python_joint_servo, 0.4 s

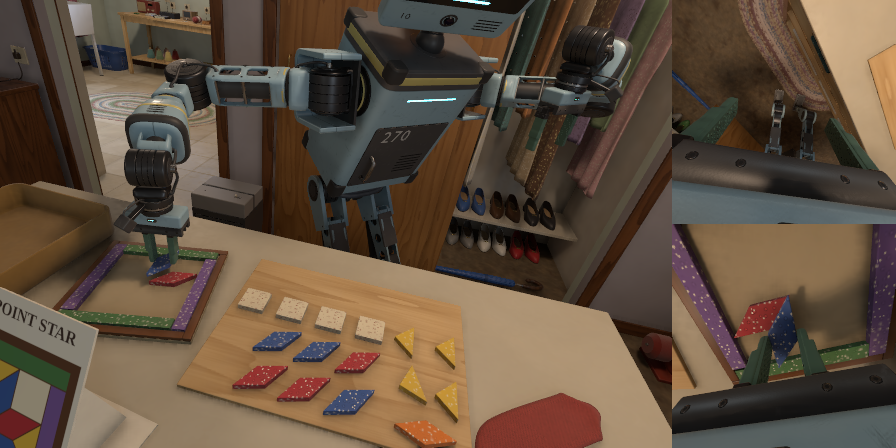R joints 120 128 -110 104 -98 75 10, 138 -673 834, -1 -1 -100, -54 -84 1, 33. L joints 121 36 -66 114 107 -113 83, 406 149 1114, 1 0 -100, 0 -100 0, 110. Torso joints 420. Base. Camera 859 -741 1362, -69 49 -53, 52 85 11
right.servo_j([2.091, 2.235, -1.928, 1.816, -1.702, 1.301, 0.179])
right.gripper.move(0.033)
left.servo_j([2.117, 0.623, -1.150, 1.996, 1.861, -1.964, 1.450])
left.gripper.move(0.110)
torso.move(0.420)
base.move(0.000, 0.000, 0.000)

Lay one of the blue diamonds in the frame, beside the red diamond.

right.servo_j([2.079, 2.251, -1.925, 1.816, -1.695, 1.293, 0.144])
right.gripper.move(0.032)
left.servo_j([2.127, 0.621, -1.144, 1.993, 1.868, -1.970, 1.453])
torso.move(0.416)
